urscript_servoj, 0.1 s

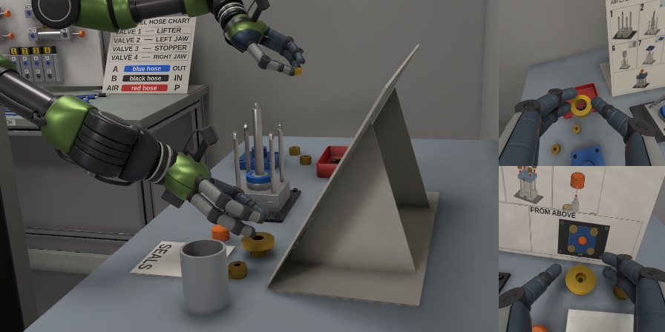R joints 9 -2 68 71 -49 5, 584 -199 58, 87 1 -50, 10 -98 17, 55, tips 0 -37 146, 12 35 146, -12 35 146. L joints 15 -10 107 52 -78 32, 551 220 217, 82 -7 -57, -23 -95 -21, 22, tips 0 21 145, 12 -15 146, -12 -21 147. Torso joints 839. Base. Camera 836 -1016 387, -29 92 -28, 96 28 -5
servoj([0.1531, -0.0399, 1.1929, 1.2376, -0.8625, 0.0891]) # right
rq_move(145) # right
set_thumb([0.000, -0.037, 0.146]) # right
set_index([0.012, 0.035, 0.146]) # right
set_middle([-0.012, 0.035, 0.146]) # right
servoj([0.2663, -0.1803, 1.8749, 0.9016, -1.3578, 0.5624]) # left
rq_move(211) # left
set_thumb([0.000, 0.021, 0.145]) # left
set_index([0.012, -0.015, 0.146]) # left
set_middle([-0.012, -0.021, 0.147]) # left
set_torso([0.839])
set_base([0.000, 0.000, 0.0000])

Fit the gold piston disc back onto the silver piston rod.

servoj([0.1492, -0.0099, 1.1030, 1.2874, -0.8408, 0.0150]) # right
rq_move(144) # right
set_index([0.012, 0.034, 0.146]) # right
set_middle([-0.012, 0.036, 0.146]) # right
rq_move(241) # left
set_thumb([0.000, 0.018, 0.144]) # left
set_middle([-0.012, -0.016, 0.145]) # left
set_base([0.000, 0.000, -0.0001])
